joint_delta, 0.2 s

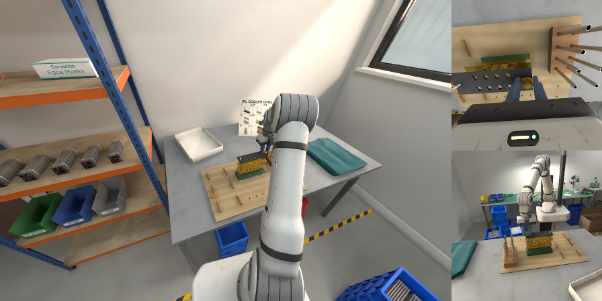R joints 23 37 87 0 57 149, 610 -234 992, 0 0 -100, 14 -99 0, 25. Torso joints 518. Base. Camera 7 131 1559, 75 -17 -64, -22 -98 0

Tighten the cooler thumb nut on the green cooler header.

R500499500500501634510
